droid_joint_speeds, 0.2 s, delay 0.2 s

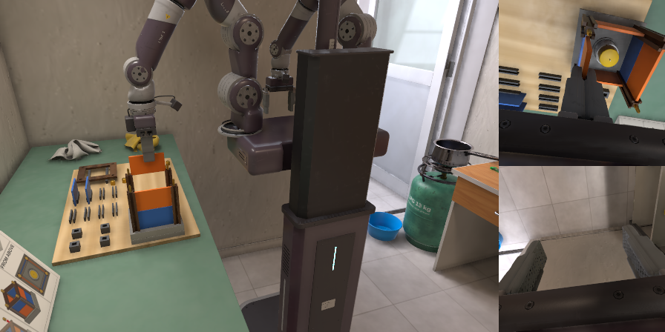R joints -24 6 23 115 0 37 24, 344 -62 213, 0 0 -100, 0 100 0, 94. L joints 93 -3 29 122 0 32 -3, 46 455 201, 0 0 -100, -100 0 0, 4. Torso joints 769. Base. Camera -858 496 563, 86 -31 -41, -34 -94 1

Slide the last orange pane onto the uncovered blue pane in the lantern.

[0.00, 0.00, 0.00, 0.00, 0.00, 0.00, 0.01, 0.00, 0.01, 0.13, 0.14, -0.01, 0.00, -0.25, -0.01, 1.00, 0.000, 0.000, 0.000, 0.00]
